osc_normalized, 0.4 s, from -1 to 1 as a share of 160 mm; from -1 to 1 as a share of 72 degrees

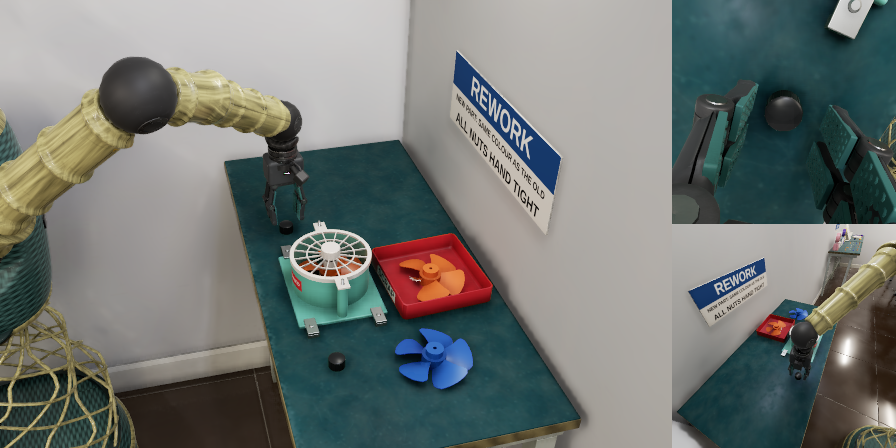R 718 -145 56, 0 0 -100, -100 3 0, 50. Camera 318 -1510 1025, 29 76 -58, 93 -36 0

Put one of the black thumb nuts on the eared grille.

[0.000, -0.002, -0.141, -0.002, -0.007, 0.000, 0.27]
